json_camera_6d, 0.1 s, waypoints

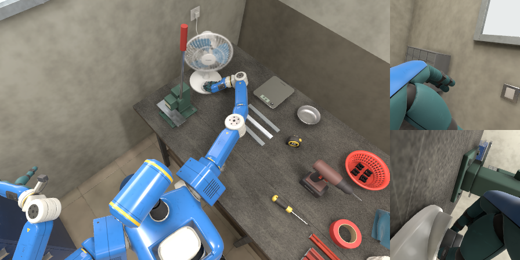R 73 -279 1463, -62 -34 70, -72 60 -35, 14, tips 15 26 124, 15 64 125, 6 45 63. L -634 145 832, -39 -48 78, 90 -5 42, 96, tips 15 12 123, 21 -106 124, 4 -106 125. Base. Camera 2161, 0 -50 -87
{"right": {"position": [0.073, -0.279, 1.463], "rotation": [0.304, 0.723, 0.621, -0.721, 0.601, -0.346], "gripper": 0.014, "thumb": [0.015, 0.026, 0.124], "index": [0.015, 0.064, 0.125], "middle": [0.006, 0.045, 0.063]}, "left": {"position": [-0.634, 0.145, 0.832], "rotation": [0.169, -0.875, -0.454, 0.905, -0.046, 0.424], "gripper": 0.096, "thumb": [0.015, 0.012, 0.123], "index": [0.021, -0.106, 0.124], "middle": [0.004, -0.106, 0.125]}, "base": [0.000, 0.000, 0.000]}

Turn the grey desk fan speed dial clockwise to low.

{"right": {"position": [0.074, -0.279, 1.463], "rotation": [0.281, 0.736, 0.616, -0.768, 0.558, -0.316], "gripper": 0.000, "thumb": [0.018, 0.059, 0.111], "index": [0.022, 0.029, 0.108], "middle": [0.006, 0.044, 0.063]}, "left": {"position": [-0.634, 0.146, 0.832], "rotation": [0.169, -0.874, -0.455, 0.905, -0.046, 0.424], "gripper": 0.096, "thumb": [0.015, 0.012, 0.123], "index": [0.021, -0.106, 0.124], "middle": [0.004, -0.106, 0.125]}, "base": [0.001, 0.000, 0.001]}
